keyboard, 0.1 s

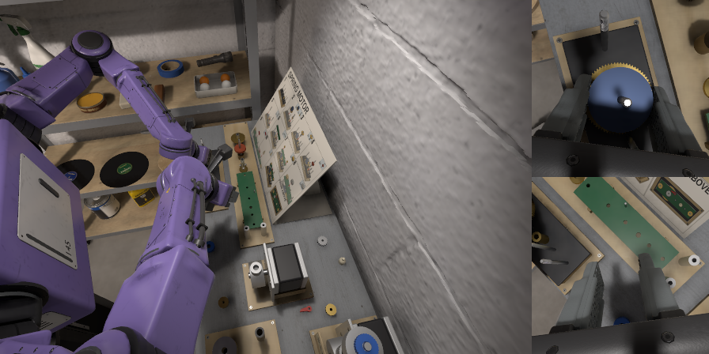R -111 552 371, 20 87 46, 91 0 -41, 36. L -219 657 579, 11 87 49, 97 0 -23, 56. Base. Camera 721, -1 79 61, 100 2 0

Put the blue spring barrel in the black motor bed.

L> f1 x5
